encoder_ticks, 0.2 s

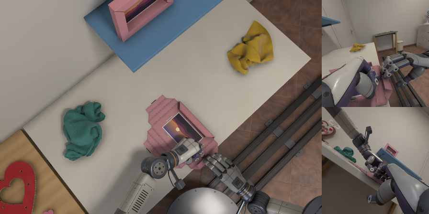R joints -48 23 -20 107 37 44 -30, 282 -186 772, 82 7 -56, 56 5 83, 60, tips 15 9 125, 21 84 125, 4 84 125, -13 84 121, -27 87 109. L joints 45 11 -85 81 105 -37 -37, 337 -188 793, -44 -37 -82, -17 93 -33, 0, tips 21 -44 80, 18 -45 124, 6 -44 74, -10 -40 66, -23 -39 60. Torso joints 720. Base. Camera 390 -26 1816, 18 -16 -97, -67 -75 0
1507,2306,1819,3264,2467,2550,1706,60,15,9,125,21,84,125,4,84,125,-13,84,121,-27,87,109,2559,2173,1081,2965,3240,1632,1623,0,21,-44,80,18,-45,124,6,-44,74,-10,-40,66,-23,-39,60,720,0,0,2048

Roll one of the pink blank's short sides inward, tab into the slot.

1527,2304,1815,3237,2468,2550,1716,61,14,9,124,20,84,125,4,86,126,-13,85,121,-28,87,109,2548,2165,1073,2939,3233,1631,1610,0,21,-44,80,16,-50,125,6,-44,74,-10,-40,66,-22,-39,61,719,0,0,2048
